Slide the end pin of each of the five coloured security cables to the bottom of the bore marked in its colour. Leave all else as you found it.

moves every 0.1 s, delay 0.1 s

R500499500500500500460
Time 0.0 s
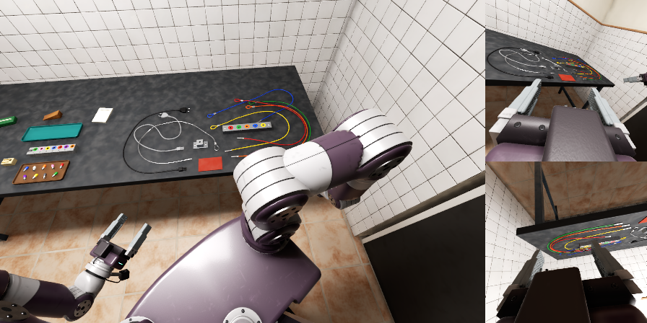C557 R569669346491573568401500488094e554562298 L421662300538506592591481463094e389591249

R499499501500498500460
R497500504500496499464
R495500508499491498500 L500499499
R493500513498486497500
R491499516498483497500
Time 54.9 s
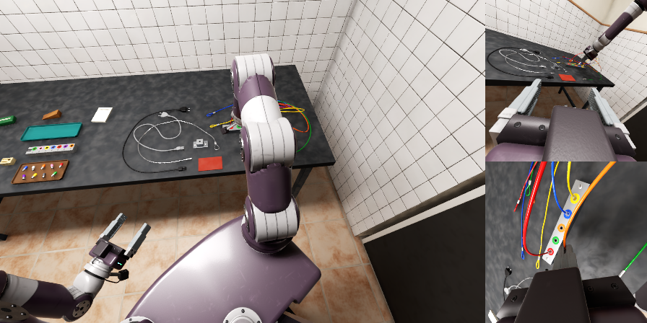C557 R509676414506584553569535437002e511568348 L421661299538506592591481463094e389590248

R504500515509490485500
R504502514509490485500
R504503514508491485500
R504503514509491485500
R504503514509491485500
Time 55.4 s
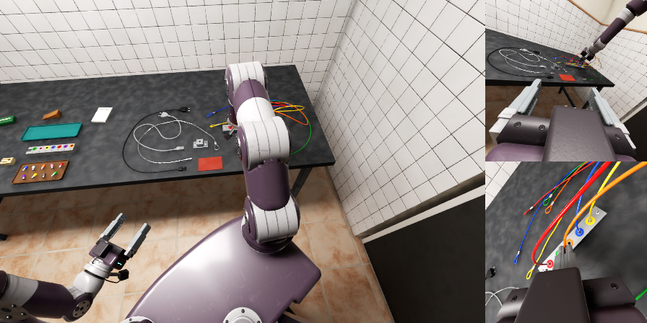C557 R511677423517572567586522455002e508574351 L421661299538506592591481463094e389590248

R504505512508490485500
R502507509508490486500
R501509506507491487500
R500509502505493490500
R500506500503496493500
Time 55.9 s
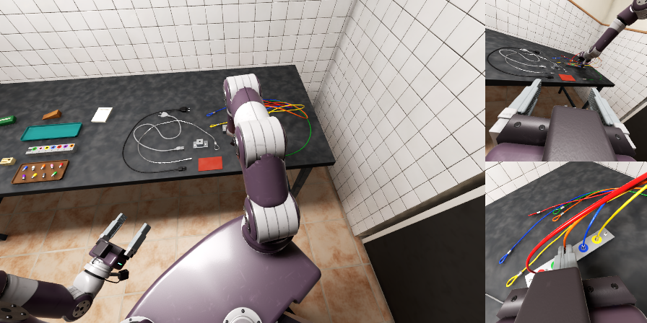C557 R512681429520556580596503474002e505586355 L421661299538506592591481463094e389590248

R500503499502498496500
hold
hold
hold
hold
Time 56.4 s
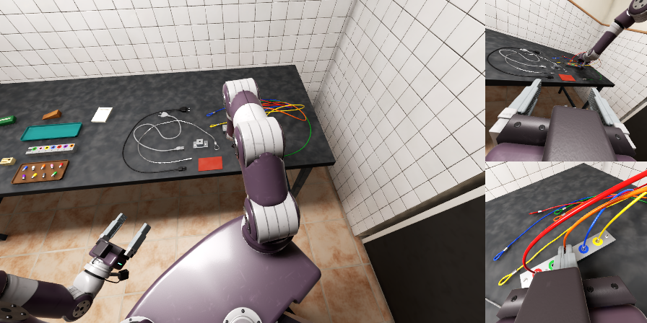C557 R511682429521554581597500475002e505588355 L421661299538506592591481463094e389590248

hold
hold
hold
hold
hold
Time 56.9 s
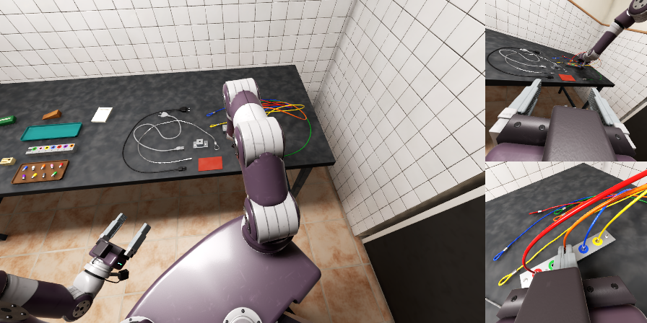C557 R511682429521554581597500475002e505588355 L421661299538506592591481463094e389590248

R500501499
R501503499
R501505499
R501506499
R500508499499500499500
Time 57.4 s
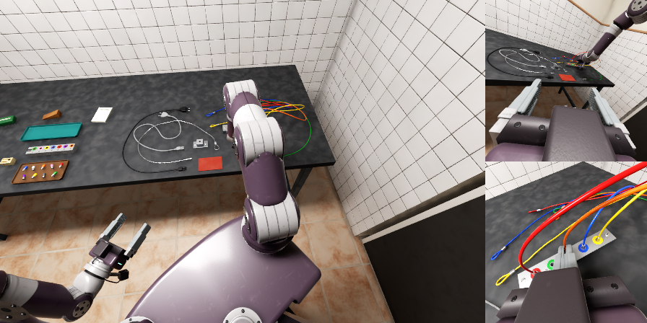C557 R512684429521554581597500475002e505590355 L421661299538506592591481463094e389590248

R499511498499500498500
R499511498
R500508499
R501504498
R501501498
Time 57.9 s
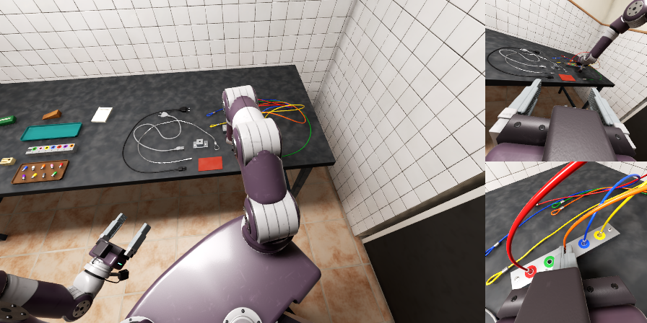C557 R511689429522554581597498475002e504595356 L421661299538506592591481463094e389590248

hold
hold
R500500499500500500520
hold
hold
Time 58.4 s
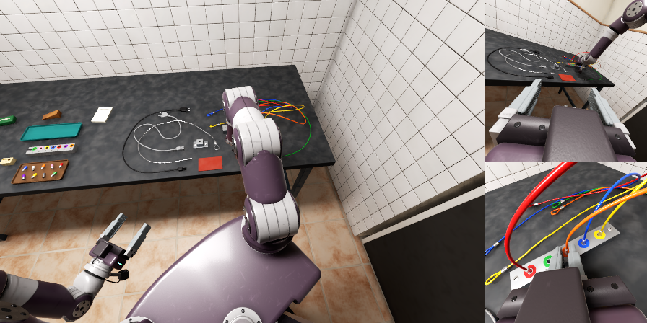C557 R511690429522554581597498475022e504595357 L421661299538506592591481463094e389590248

hold
hold
hold
hold
hold
